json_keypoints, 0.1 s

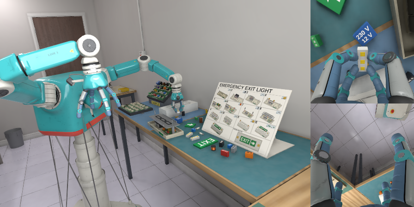R 383 -394 311, 0 1 -100, 64 77 1, 126, tips 0 -73 123, 72 0 123, 0 72 123, -72 0 123. L 543 327 79, 0 0 -100, -52 -85 0, 24, tips 0 20 123, 18 0 122, 0 -18 123, -20 0 123. Base. Camera 755 -1018 486, -26 94 -25, 97 23 -11
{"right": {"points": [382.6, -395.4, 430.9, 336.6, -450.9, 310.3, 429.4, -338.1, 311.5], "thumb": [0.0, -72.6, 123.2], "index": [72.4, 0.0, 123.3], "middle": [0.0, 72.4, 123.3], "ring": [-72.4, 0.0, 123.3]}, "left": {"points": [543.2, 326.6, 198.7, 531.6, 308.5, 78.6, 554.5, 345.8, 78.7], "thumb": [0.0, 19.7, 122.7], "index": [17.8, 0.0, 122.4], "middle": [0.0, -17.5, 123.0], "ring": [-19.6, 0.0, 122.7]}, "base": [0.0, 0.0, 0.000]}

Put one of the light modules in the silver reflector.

{"right": {"points": [382.5, -395.5, 431.0, 336.6, -450.9, 310.4, 429.4, -338.1, 311.6]}, "left": {"points": [501.0, 294.2, 215.2, 494.2, 281.4, 95.2, 505.1, 308.3, 95.2], "thumb": [0.0, 10.1, 118.6], "index": [4.4, 0.0, 116.3], "middle": [0.0, -1.9, 115.4], "ring": [-4.0, 0.0, 115.3]}, "base": [0.2, 0.0, 0.000]}
